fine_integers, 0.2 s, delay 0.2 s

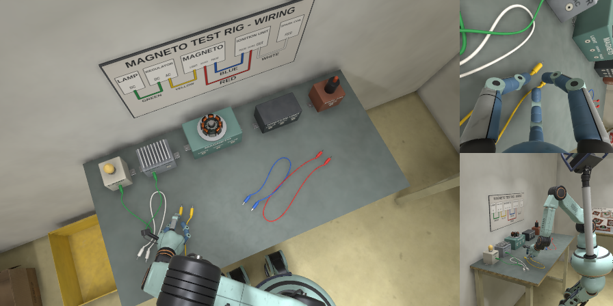R 361 231 865, 64 -35 -68, -12 -92 36, 22, tips 0 -19 147, 16 9 147, -17 10 146. Base. Camera 179 115 2003, 29 -13 -95, -38 -93 1
36075,23145,86474,25726,259,9708,2240,0,-1911,14654,1641,939,14680,-1706,964,14623,0,0,0

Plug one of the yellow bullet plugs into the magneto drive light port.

37138,22627,86113,25726,260,9696,2228,0,-1862,14632,1575,943,14601,-1706,975,14619,19,4,-3
